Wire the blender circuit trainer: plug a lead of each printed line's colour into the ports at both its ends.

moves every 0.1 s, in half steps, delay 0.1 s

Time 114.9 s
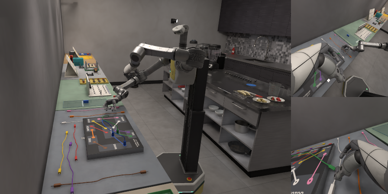C518 R436676676503558418401493491019t516526622i517575624m507547580r489543572e500628795 L489588620539573556592469477015t516471622i518427623m507452580r489456571e579544567

R501514447504488511500
R504522458503494507500
R505528472
R505530485
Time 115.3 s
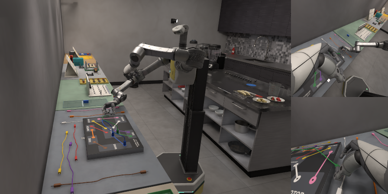C518 R435680665506560420402486483019t516526622i517575624m507547580r489543572e495623783 L489588620539573556592469477015t516471622i518427623m507452580r489456571e579544567

R503526494500500500500
R502520498
R502512502
R504508503
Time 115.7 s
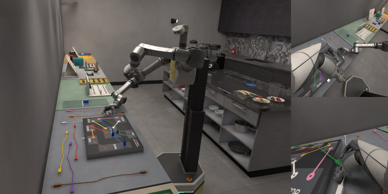C518 R435686664506560420402486483019t516526622i517575624m507547580r489543572e495623777 L489588620539573556592469477015t516471622i518427623m507452580r489456571e579544567

hold
hold
hold
R502500502t501503500i501496500
Rt501505500i501495500
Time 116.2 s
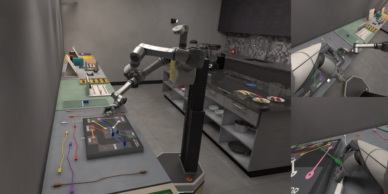C518 R436686664506560420402486483019t516526622i517575624m507547580r489543572e495624777 L489588620539573556592469477015t516471622i518427623m507452580r489456571e579543567

R504500501i501495500
Rt501505500i501495500
Rt501504500i500495500
Rt501505500i500495500
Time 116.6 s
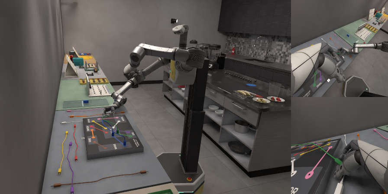C518 R436687664505560420402486483011t516531622i518570624m507547580r489543572e495624777 L489588620539573556592469477015t516471622i518427623m507452580r489456571e579544567

Rt501505500i500495500
Rt501504500i501494500
Rt501504500i501494499
R504500503t501504500i501494499
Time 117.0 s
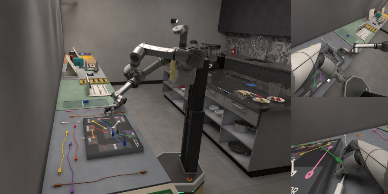C518 R436687664505560420402486483003t517537622i519565624m507547580r489543572e495624777 L489588620539573556592469477015t516471622i518427623m507452580r489456571e579544567

Rt500500501i500494499
Rt501506498i501494497m500500499r500500499
Rt502518491i503483489m500500497r500500497
Rt504530483i506476481m500500496
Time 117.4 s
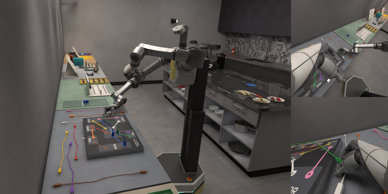C518 R436687664505560420403486483000t518540622i520557623m507547579r489543571e495624777 L489588620539573556592469477015t516471622i518427623m507452580r489456571e579544567

Rt503529484i505476481m500500497r500500497
Rt503528485i505476482m500500497r500500497
Rt503528485m500500497r500500497
Rt503528485m500500497r501500497
